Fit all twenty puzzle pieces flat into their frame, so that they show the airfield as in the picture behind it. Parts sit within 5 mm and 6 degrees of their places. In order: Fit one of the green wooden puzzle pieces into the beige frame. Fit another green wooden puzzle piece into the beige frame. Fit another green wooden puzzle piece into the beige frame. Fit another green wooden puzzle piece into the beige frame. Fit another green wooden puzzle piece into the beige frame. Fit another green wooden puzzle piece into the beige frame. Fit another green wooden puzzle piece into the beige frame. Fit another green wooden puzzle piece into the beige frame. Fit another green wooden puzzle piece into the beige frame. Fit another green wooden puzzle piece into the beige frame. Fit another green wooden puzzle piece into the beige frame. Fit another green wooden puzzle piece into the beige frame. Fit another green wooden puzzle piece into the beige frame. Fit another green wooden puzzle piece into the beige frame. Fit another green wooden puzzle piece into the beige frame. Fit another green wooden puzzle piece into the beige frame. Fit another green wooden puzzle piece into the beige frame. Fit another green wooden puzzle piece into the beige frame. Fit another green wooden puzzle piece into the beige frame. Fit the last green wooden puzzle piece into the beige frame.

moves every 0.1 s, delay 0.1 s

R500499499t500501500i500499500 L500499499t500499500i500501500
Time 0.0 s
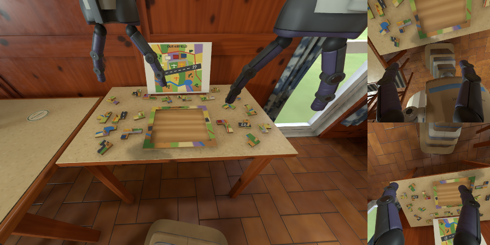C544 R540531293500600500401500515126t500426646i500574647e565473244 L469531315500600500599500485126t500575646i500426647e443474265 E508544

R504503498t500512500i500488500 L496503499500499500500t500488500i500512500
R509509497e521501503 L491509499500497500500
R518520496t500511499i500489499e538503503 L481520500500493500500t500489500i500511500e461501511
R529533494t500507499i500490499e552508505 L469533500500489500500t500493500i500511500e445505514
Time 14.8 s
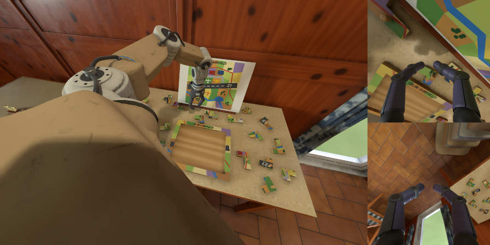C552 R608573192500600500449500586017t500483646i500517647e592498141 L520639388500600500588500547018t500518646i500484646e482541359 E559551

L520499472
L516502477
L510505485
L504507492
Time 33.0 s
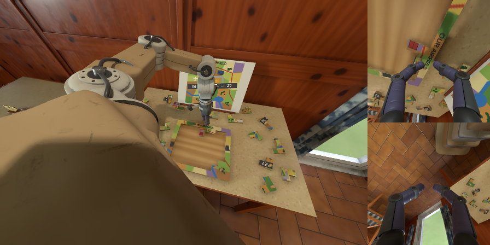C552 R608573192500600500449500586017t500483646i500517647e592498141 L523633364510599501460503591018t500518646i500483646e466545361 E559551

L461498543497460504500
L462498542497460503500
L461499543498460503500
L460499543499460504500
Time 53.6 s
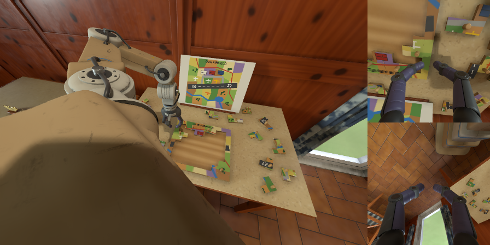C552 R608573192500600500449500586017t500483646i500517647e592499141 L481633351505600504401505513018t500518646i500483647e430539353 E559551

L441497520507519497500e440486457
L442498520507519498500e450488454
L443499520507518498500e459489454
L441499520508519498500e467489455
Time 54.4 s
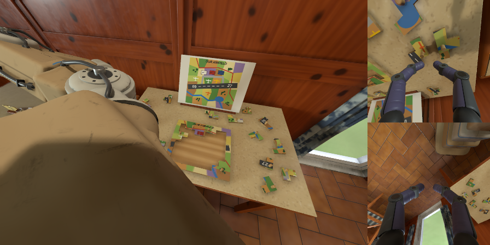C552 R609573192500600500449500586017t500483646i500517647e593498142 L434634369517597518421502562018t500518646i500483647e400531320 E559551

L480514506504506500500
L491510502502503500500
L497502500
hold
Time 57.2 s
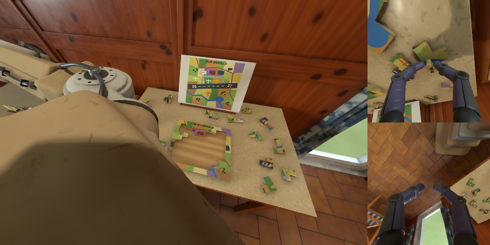C552 R609573192500600500449500586017t500483646i500517647e593498142 L428646370518596521425500566018t500518646i500483647e400537321 E559551

hold
Lt500495500i500505500
hold
Lt500495500i500505500
Lt500495500i500506500
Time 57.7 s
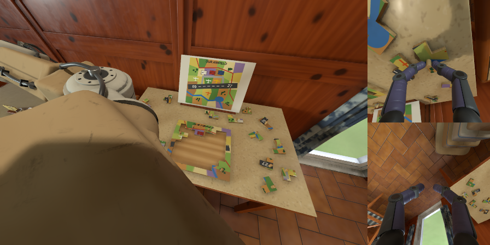C552 R609573192500600500449500586017t500483646i500517647e593498142 L428646370518596521425500566009t500513647i500487647e400537321 E559551

Lt500498499i500503499
Lt500494497i500509496
Lt500491495i500515493
Lt500489495i500516492
L500492499i500516493
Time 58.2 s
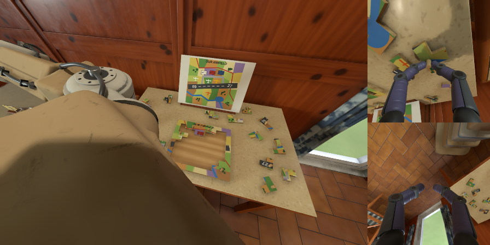C552 R609573192500600500449500586017t500483646i500517647e593498142 L428646370518596521425500566007t500512646i500488646e400537321 E559551

L500481499
L502474497500503500500
L507474493500509500500
L515479487500518500500e499486495
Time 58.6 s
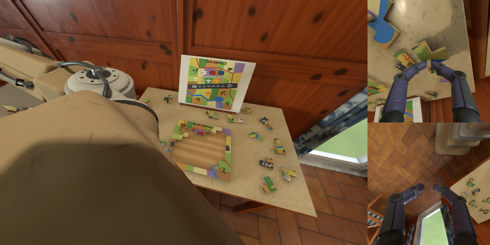C552 R609573192500600500449500586017t500483646i500517647e593498142 L429638369519596520427500569007t500512646i500489646e399530319 E559551

L525485480500531500500e502489501
L531491476500539499500e505490508
L535495473499543499500e509492516
L535497473499543500500e511495520
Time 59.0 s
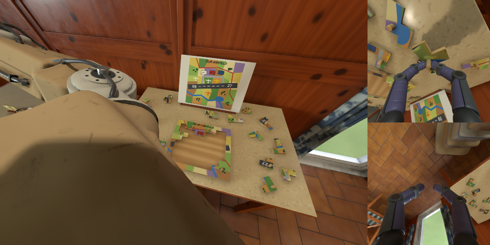C552 R609573192500600500449500586017t500483646i500517647e593498142 L441633361526596509468500595007t500512646i500489646e401526322 E559551

L536498473500544500500e514498523
L536498473500544499500e517501526
L536498473500544499500e519504528
L536498473500543500500e522509530
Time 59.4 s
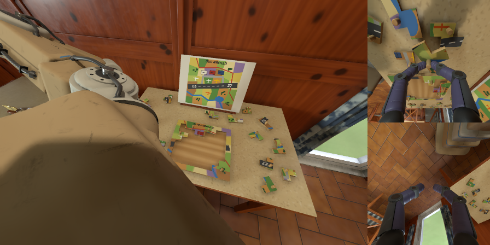C552 R608573192500600500449500586017t500483646i500517647e593498142 L457632348526596491534500594007t500512646i500489646e408526333 E559551

L537499472499543500500e527514533
L537499472499543500500e532519534
L538498472500543500500
L539498472500544500500
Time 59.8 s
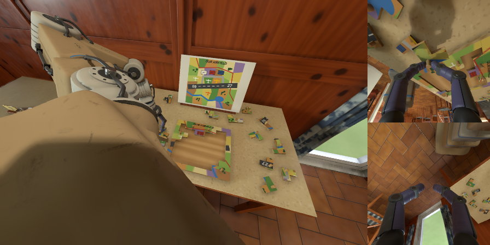C552 R608573192500600500449500586017t500483646i500517647e593498141 L475632335513596476589500547007t500512646i500489646e422533347 E559551

L538499472500544500500
L537499472500543500500
L538499470500543500500e574528522
L537500471500542500500e579520515
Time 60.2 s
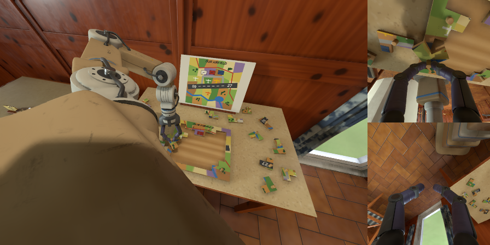C552 R608573192500600500449500586017t500483646i500517647e593498141 L491632322495596473598500482007t500512646i500489646e449546359 E559551

L532502475500537500500e576509506
L525505480500529500500e564502500
L515509487500518500500e543499497
L507512493500510500500e525500497
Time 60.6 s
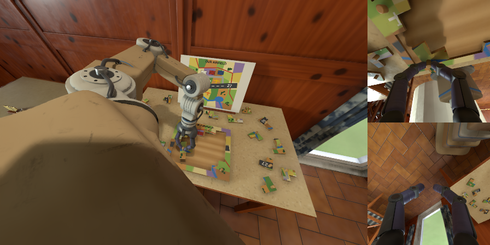C552 R608573192500600500449500586017t500483646i500517647e592498141 L501635314484596478581500442007t500512646i500489646e475548360 E559551

L502514497e513500498
L500511499e506500499
L499505500e503500499
hold
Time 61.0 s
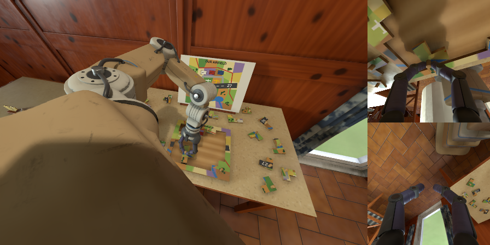C552 R608573192500600500449500586017t500483646i500517647e592498141 L502640314483596478579500439007t500512646i500489646e479548359 E559551

hold
hold
L499501499501502499500
L499503498501504499500
L499505498
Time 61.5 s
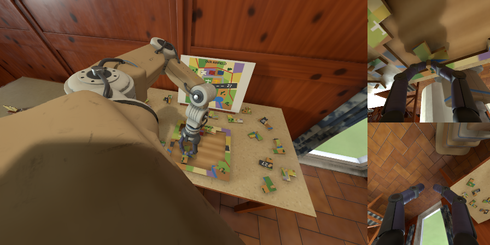C552 R608573192500600500449500586017t500483646i500517647e592499141 L502641313483596479578500437007t500512646i500489646e479549359 E559551

L499506499
L499505499
L499504499
L499502499
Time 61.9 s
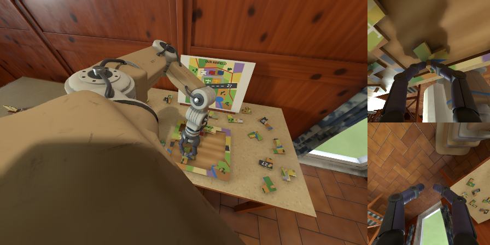C552 R608573192500600500449500586017t500483646i500517647e592499141 L502644313483596479577500436007t500512646i500489646e480551359 E559551

L499501499
hold
hold
hold
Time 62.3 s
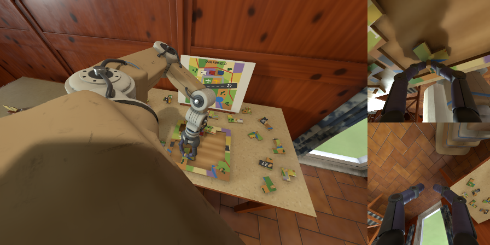C552 R608573192500600500449500586017t500483646i500517647e592499141 L502645313483596479577500436007t500512646i500489646e480551359 E559551

hold
L499499500
hold
L499499500
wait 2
Lt500495498i500508497
Lt500501500i500501500
Lt500502500i500498500
Lt500504500i500496500
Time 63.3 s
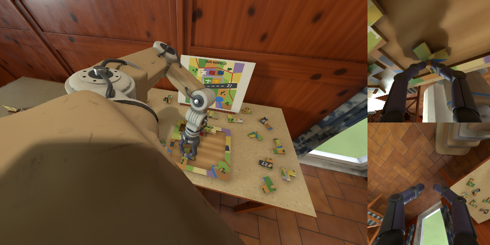C552 R608573192500600500449500586017t500483646i500517647e592499141 L502645313483596480577500436010t500513646i500487647e480551359 E559551

hold
hold
Lt500501500i500498500
Lt500501500
hold
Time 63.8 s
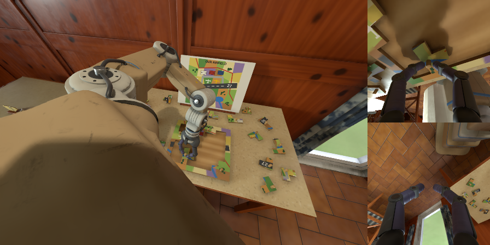C552 R608573192500600500449500586017t500483646i500517647e592499141 L502645313483596479577500436017t500517646i500484647e480551359 E559551

hold
L499493500
L499481500
L496475502501499500500
L491477507502497501500
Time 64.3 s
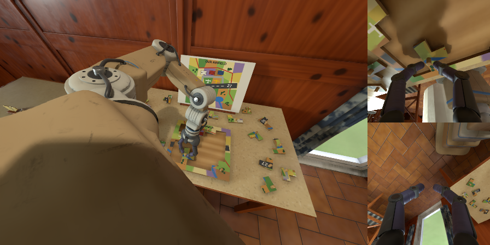C552 R608573192500600500449500586017t500483646i500517647e592499141 L502640313483596480577500437017t500517646i500483647e478548360 E559551

L480484516504494501500e480482505
L468489526507490500500e460482506
L460493533509487499500e445490502
L456496536509486499500e436495496
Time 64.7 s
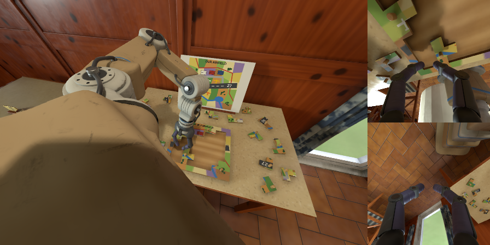C552 R608574192500600500449500586017t500483646i500517647e592499141 L489633324486598487586505449017t500517646i500483647e461541361 E559551

L456498537509486498500e433495489
L456499537509485498500
L457499536509485498500
L456499537510485497500
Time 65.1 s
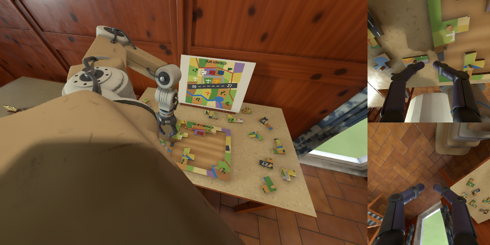C552 R608573192500600500449500586017t500483646i500517647e593498141 L473633339491599495594507467017t500517646i500483647e431540353 E559551

L455499538510485496500e446494463
L455500537509485496500e454493462
L459501535508486496500e465496466
L463503531508488496500e473499471
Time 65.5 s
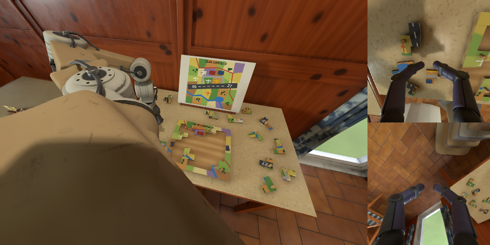C552 R608573192500600500449500586017t500483646i500517647e593498141 L452633358497600507600503493017t500517646i500483647e411538337 E559551

L472507524506491497500e484501480
L481513516504494498500e494504490
L490512508503496499500
L496505502
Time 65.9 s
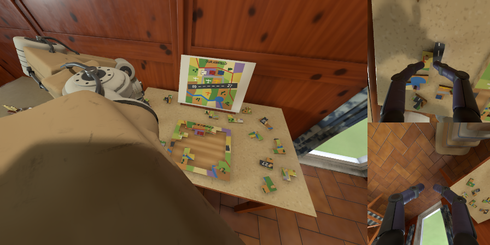C552 R608573192500600500449500586017t500483646i500517647e593498142 L444638365499599513600500503017t500517646i500483647e407539332 E559551

hold
hold
hold
hold
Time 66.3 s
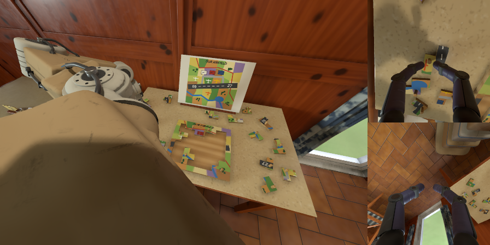C552 R608573192500600500449500586017t500483646i500517647e593498141 L443639366499599514600500504017t500517646i500483647e406539331 E559551

hold
L501499499
hold
hold
L500498499
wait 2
L503498498498496499500
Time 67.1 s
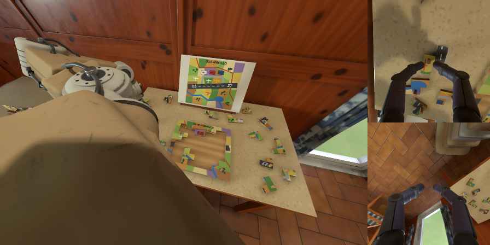C552 R608573192500600500449500586017t500483646i500517647e593498141 L443639366499599514600500504017t500517646i500483647e406539332 E559551

L507497497496490499500
L512498497494482499500
L516499497492477498500
L513502497493482498500
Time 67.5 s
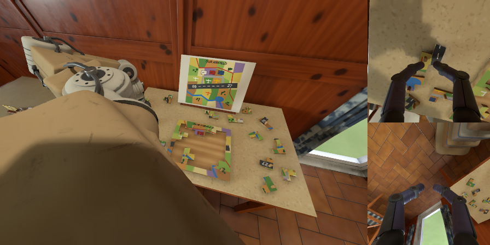C552 R608573192500600500449500586017t500483646i500517647e593498142 L448639365500600505596499528017t500517646i500483647e411539337 E559551

L508504497495489499500
L503506498497494500500
L500507499
L500509499e504505503
